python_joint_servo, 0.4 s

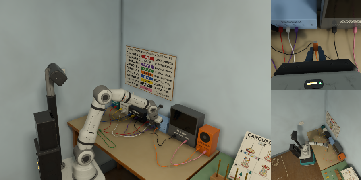R joints 2 14 104 16 39 -33, 627 18 109, 41 16 -90, 36 -93 0, 16. Torso joints 282. Base. Camera -265 -1194 970, 46 81 -36, 87 -49 3
arm.servo_j([0.036, 0.240, 1.823, 0.277, 0.675, -0.581])
arm.gripper.move(0.016)
torso.move(0.282)
base.move(0.000, 0.000, 0.000)

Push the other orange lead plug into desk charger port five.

arm.servo_j([-0.048, 0.373, 1.780, 0.185, 0.545, -0.355])
arm.gripper.move(0.008)
